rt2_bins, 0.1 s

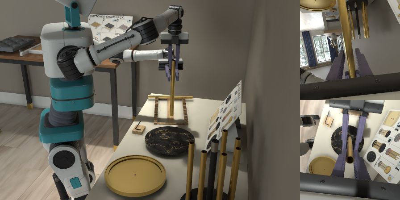R 530 -17 408, 0 0 -100, 98 -22 0, 19. L 530 -19 347, -19 -97 -18, 98 -19 0, 30. Base. Camera 62 -1467 930, 21 88 -42, 97 -23 0

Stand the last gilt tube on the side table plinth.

0 128 128 128 128 128 128 255 130 141 131 129 126 127 195 128 128 128
